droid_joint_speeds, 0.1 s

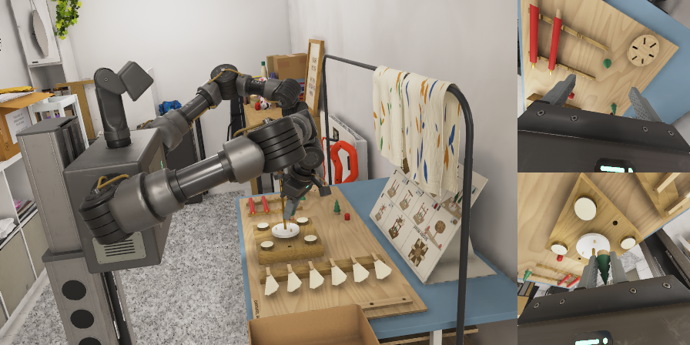R joints 107 5 -102 85 -68 37 32, 481 20 878, -29 25 -92, -59 -81 -3, 23. L joints 124 36 -132 86 -71 30 -124, 572 375 891, -1 -4 -100, 98 20 -2, 96. Torso joints 572. Base. Camera 349 -1137 1407, 5 95 -32, 99 -8 -11

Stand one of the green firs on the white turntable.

[-0.20, -0.02, -0.01, -0.04, 0.09, -0.15, 0.14, 0.88, -0.02, 0.02, 0.00, 0.01, 0.01, -0.03, 0.00, 0.12, 0.001, 0.000, 0.000, 0.00]
